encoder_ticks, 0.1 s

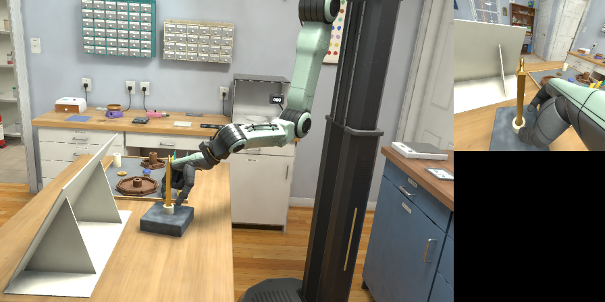R joints -37 4 93 -37 -72 102, 576 236 86, 36 31 -88, 64 -77 -2, 23, tips 19 27 148, 20 87 150, 8 52 88, -13 49 78. Torso joints 829. Base. Camera 639 1330 601, -19 -93 -31, -98 18 6
1623,2090,3105,1623,1233,3206,23,19,27,148,20,87,150,8,52,88,-13,49,78,829,0,0,2048

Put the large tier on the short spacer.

1714,2055,3154,1714,1319,3041,24,19,26,148,19,86,150,8,53,90,-13,48,79,829,0,0,2048
